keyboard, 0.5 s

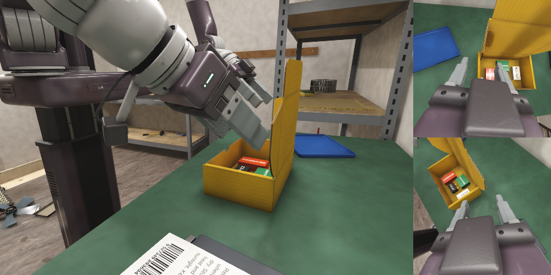R 41 81 290, 62 67 41, 56 -2 -83, 62. L 151 80 603, 60 66 -45, -60 0 -80, 62. Base. Camera 1126, -1 29 96, 100 2 0

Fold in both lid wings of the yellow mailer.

R> d12 r1 w2 q2
